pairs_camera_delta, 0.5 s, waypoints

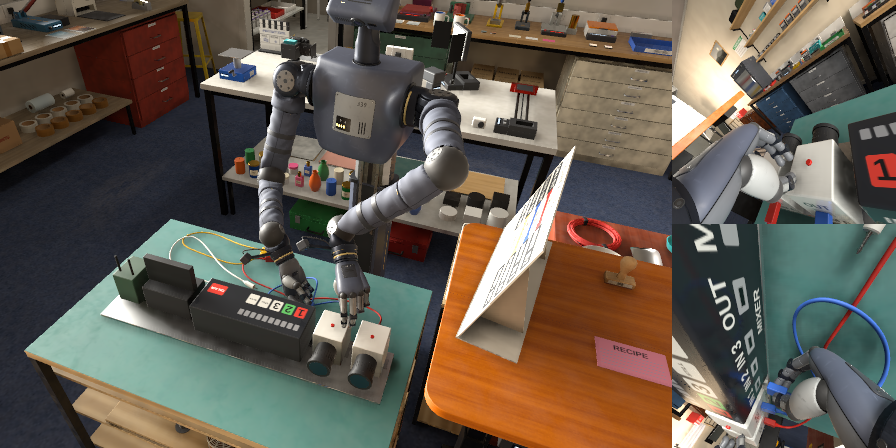R -76 216 1246, 62 51 -59, -5 78 62, 6, tips 16 37 124, 24 59 125, 9 58 126, -10 43 56, -22 42 51. L 24 230 1120, 3 96 29, -20 -28 94, 15, tips 15 -32 124, 24 -62 125, 6 -62 125, -10 -40 66, -21 -40 60. Base. Camera 979, 4 -80 -60

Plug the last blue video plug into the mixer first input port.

R: position x=-4 y=+5 z=-5 rotation rx=-2.5 ry=-1.9 rz=+1.4 grip=-6 thumb thumb_x=+3 thumb_y=+33 thumb_z=-16 index index_x=-3 index_y=-15 index_z=-6 middle middle_x=-4 middle_y=-17 middle_z=-9 ring ring_x=+0 ring_y=+0 ring_z=+0 little little_x=+1 little_y=+0 little_z=+1 | L: position x=-1 y=+8 z=+8 rotation rx=+0.5 ry=+0.3 rz=-0.2 grip=+21 thumb thumb_x=+3 thumb_y=+21 thumb_z=+3 index index_x=+0 index_y=+0 index_z=+0 middle middle_x=+0 middle_y=+0 middle_z=+0 ring ring_x=+0 ring_y=+0 ring_z=-1 little little_x=+0 little_y=+0 little_z=+0 | base forward=+0 left=+0 turn_left=+0.0
